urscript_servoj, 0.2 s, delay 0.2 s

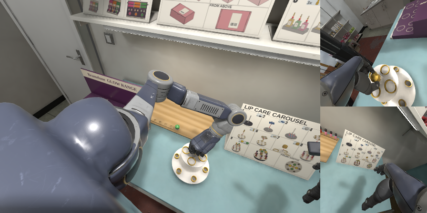R joints -32 43 20 113 -23 -115 -5, 479 -117 376, 0 0 -100, 100 0 0, 96, tips 15 -12 123, 21 106 124, 4 106 125, -13 107 122, -28 104 102. L joints 30 78 -105 75 103 -104 -145, 398 188 197, -1 1 -100, 98 -21 -1, 13, tips 14 -27 124, 15 -65 125, 7 -45 63, -10 -42 56, -22 -42 51. Torso joints 744. Base. Head 51 46. Camera 85 62 787, 44 54 -72, 77 -63 0
servoj([-0.5601, 0.7504, 0.3442, 1.9797, -0.4085, -2.0032, -0.0797]) # right
rq_move(0) # right
set_thumb([0.015, -0.012, 0.123]) # right
set_index([0.021, 0.106, 0.124]) # right
set_middle([0.004, 0.106, 0.125]) # right
set_ring([-0.013, 0.107, 0.122]) # right
set_little([-0.028, 0.104, 0.102]) # right
servoj([0.5226, 1.3635, -1.8243, 1.3093, 1.7983, -1.8201, -2.5259]) # left
rq_move(220) # left
set_thumb([0.014, -0.027, 0.124]) # left
set_index([0.015, -0.065, 0.125]) # left
set_middle([0.007, -0.045, 0.063]) # left
set_ring([-0.010, -0.042, 0.056]) # left
set_little([-0.022, -0.042, 0.051]) # left
set_torso([0.744])
set_base([0.000, 0.000, 0.0000])
set_head([0.8833, 0.7967])

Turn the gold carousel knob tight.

servoj([-0.5600, 0.7513, 0.3444, 1.9778, -0.4082, -2.0027, -0.0794]) # right
servoj([0.5026, 1.3786, -1.8466, 1.3212, 1.7812, -1.8224, -2.5868]) # left
rq_move(255) # left
set_thumb([0.016, -0.040, 0.121]) # left
set_index([0.018, -0.050, 0.121]) # left
set_ring([-0.011, -0.042, 0.056]) # left
set_little([-0.021, -0.041, 0.052]) # left
set_base([0.000, 0.000, -0.0004])
